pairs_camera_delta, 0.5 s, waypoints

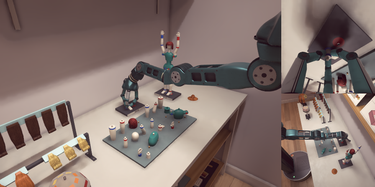R -75 66 1147, -15 96 24, 78 26 -57, 14, tips 0 -14 151, 14 8 151, -13 8 151. Base. Camera 596, -2 -90 -44

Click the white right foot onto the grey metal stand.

position x=+0 y=+10 z=+4 rotation rx=-0.3 ry=+0.1 rz=-0.4 grip=-14 thumb thumb_x=+0 thumb_y=+17 thumb_z=-10 index index_x=-25 index_y=-15 index_z=-17 middle middle_x=+25 middle_y=-14 middle_z=-17 | base forward=+0 left=+0 turn_left=+0.0
